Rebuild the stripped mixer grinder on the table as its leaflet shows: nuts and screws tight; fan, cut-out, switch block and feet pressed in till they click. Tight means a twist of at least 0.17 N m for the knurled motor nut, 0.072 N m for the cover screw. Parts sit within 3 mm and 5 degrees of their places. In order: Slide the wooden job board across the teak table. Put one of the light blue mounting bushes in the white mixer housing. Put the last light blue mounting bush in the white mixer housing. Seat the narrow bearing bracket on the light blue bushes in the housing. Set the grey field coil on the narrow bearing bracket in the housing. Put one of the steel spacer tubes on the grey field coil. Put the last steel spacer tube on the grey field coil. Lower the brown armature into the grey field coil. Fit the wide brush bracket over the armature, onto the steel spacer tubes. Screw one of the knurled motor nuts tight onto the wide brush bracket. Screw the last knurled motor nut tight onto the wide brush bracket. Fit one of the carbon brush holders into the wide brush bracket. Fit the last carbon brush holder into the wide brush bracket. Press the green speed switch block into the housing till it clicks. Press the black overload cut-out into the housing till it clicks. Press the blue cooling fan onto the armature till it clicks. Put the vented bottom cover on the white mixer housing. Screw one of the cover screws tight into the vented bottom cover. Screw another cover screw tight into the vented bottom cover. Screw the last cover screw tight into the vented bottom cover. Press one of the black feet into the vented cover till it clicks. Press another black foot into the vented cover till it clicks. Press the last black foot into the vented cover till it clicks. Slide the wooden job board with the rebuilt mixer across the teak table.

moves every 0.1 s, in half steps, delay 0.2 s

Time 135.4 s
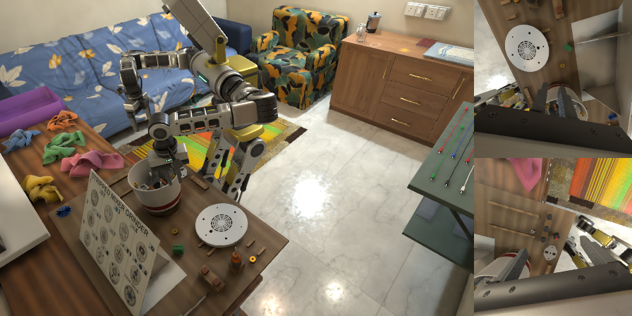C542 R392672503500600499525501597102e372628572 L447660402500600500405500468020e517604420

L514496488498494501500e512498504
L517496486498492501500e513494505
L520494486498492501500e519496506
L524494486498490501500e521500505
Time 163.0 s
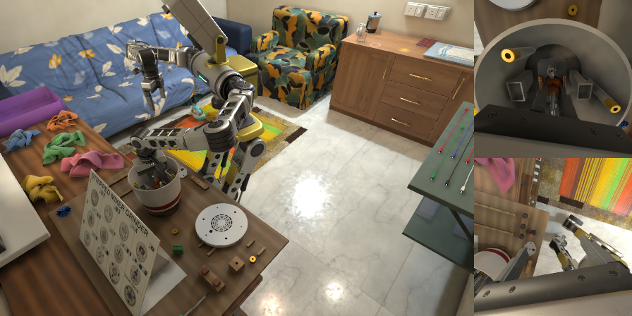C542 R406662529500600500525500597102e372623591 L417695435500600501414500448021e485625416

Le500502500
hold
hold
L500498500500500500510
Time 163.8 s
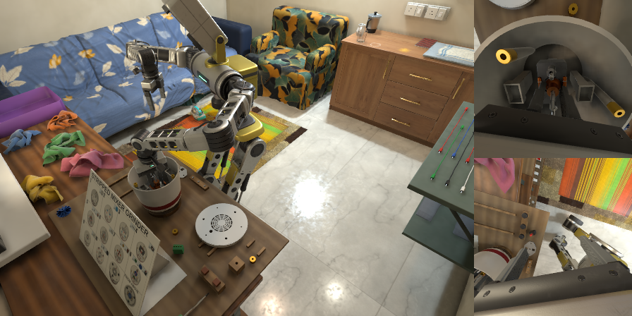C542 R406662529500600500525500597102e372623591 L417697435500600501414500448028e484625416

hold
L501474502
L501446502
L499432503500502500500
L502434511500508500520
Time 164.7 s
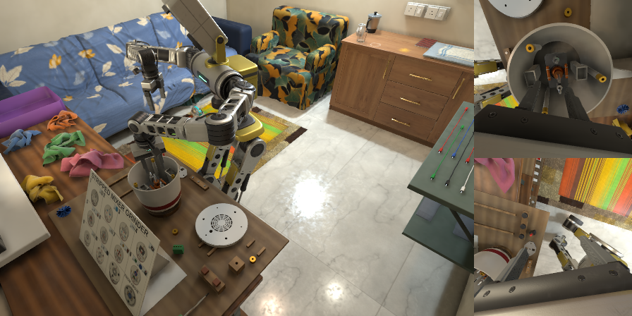C542 R406662529500600500525500597102e372623591 L418680441500600501408500462062e486620416

L520500588500566500500
L518520587500564500511
L516550576500560500500
L513576564500554500506e456526513
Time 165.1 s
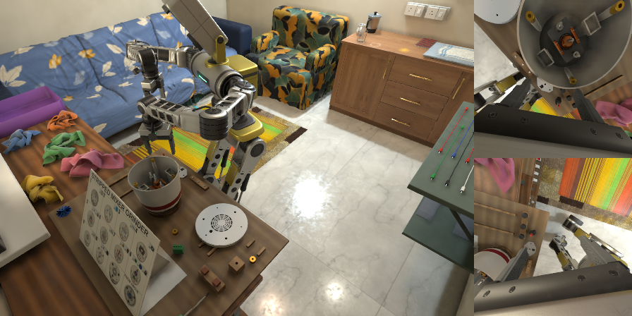C542 R406662529500600500525500597102e372623591 L422677460500600500400500510094e481616418

L511592551500546500500e459536511
L509598542500540500505e459544514
L508600536500536500500
L507598534500534500504
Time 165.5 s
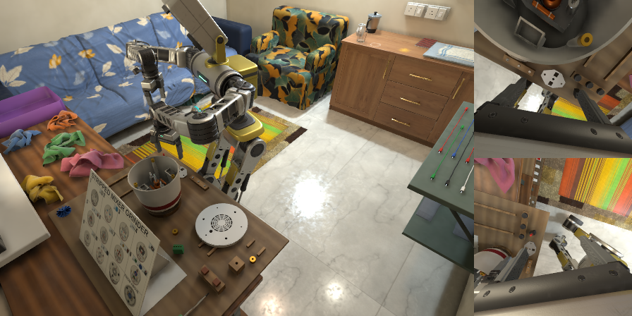C542 R406661529500600500525500597102e372623591 L424694473500600499411500546106e472622421

L505586528501528502500
L505572521501522502500
L503552512500514500500
L502536506
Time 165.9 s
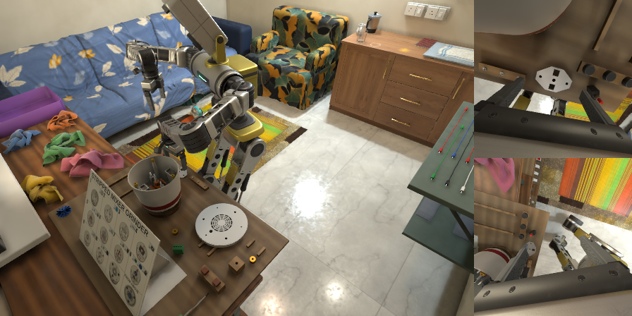C542 R406662529500600500525500597102e372623591 L426714480500600499424500566109e464632424

L499518503
hold
hold
hold
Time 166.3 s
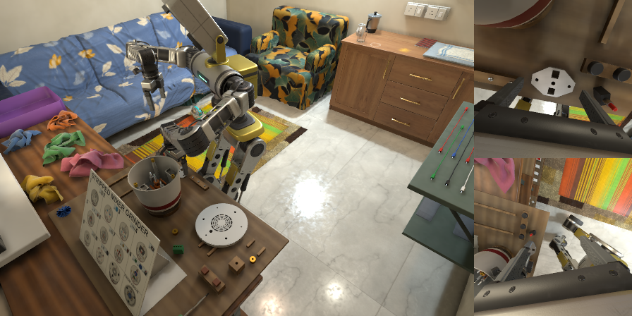C542 R406662529500600500525500597102e372623591 L426720481500600499427500569109e462637426

L499512498
L499524498
L502528499503500501500
L500526500
L500520500500500500500
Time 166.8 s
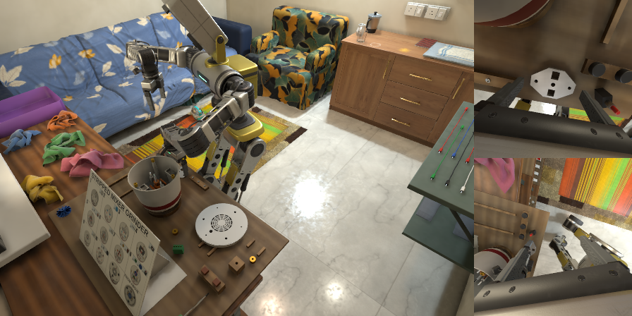C542 R406662529500600500525500597102e372623591 L426723481500600499427500569109e462639426

L500512500
L499506498
hold
L500500500
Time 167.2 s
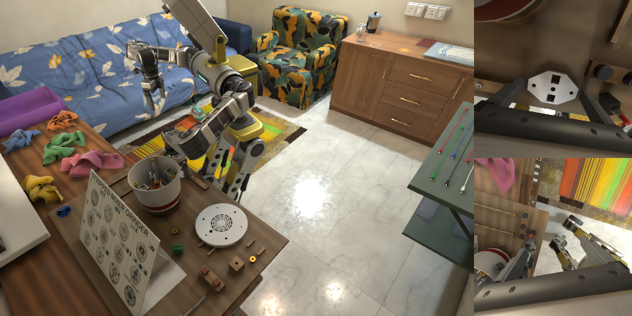C542 R406662529500600500525500597102e372623591 L426727481500600500427500569109e462642426

hold
L500500500500500500460
L500500500500500500460
L501500502500500500460
L501500502500500500490
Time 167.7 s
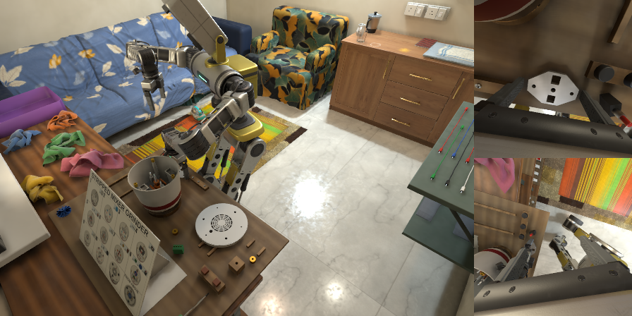C542 R406662529500600500525500597102e372623591 L426727481500600500427500569093e462642426

L501500502500500500490
L500500500500500500490
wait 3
L500488500
L500474500
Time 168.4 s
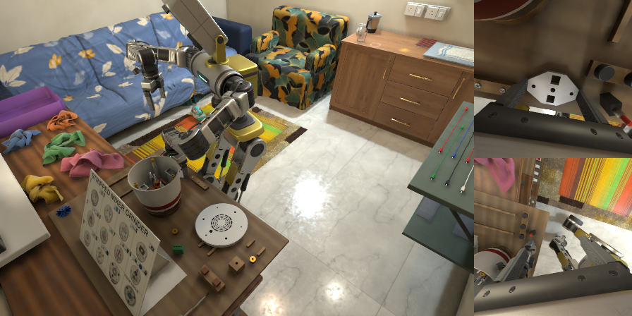C542 R406662529500600500525500597102e372623591 L426727481500600500428500569093e462642427

L502454499
L506436498
L511418498
L512404497
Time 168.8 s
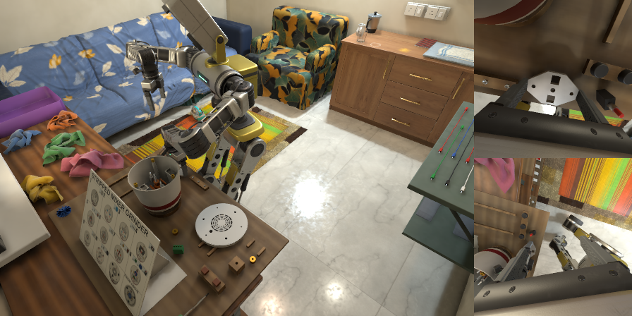C542 R406662529500600500525500597102e372623591 L426722481500600500427500569093e463639426

L512398497
L512396497
L513396494
L510398490
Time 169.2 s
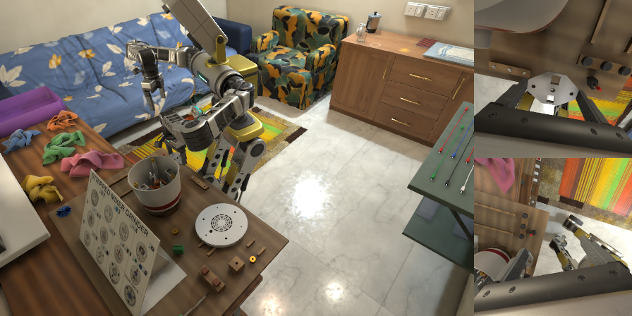C542 R406662529500600500525500597102e372623591 L429702481499600500427500569093e467628422

L507402478
L502412460
L492442432
L483474412
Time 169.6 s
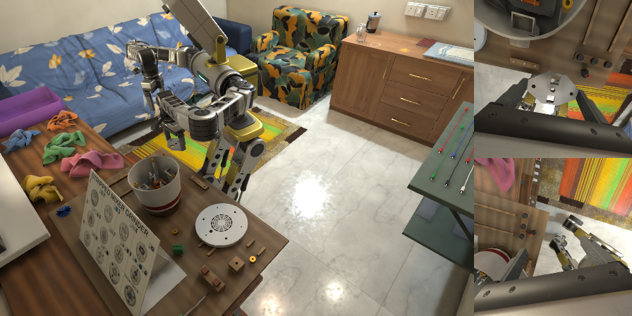C542 R406662529500600500525500597102e372623591 L431680478500600500428500569093e474618420

L472498403
L465512403
L460518403
L461522408e509510499
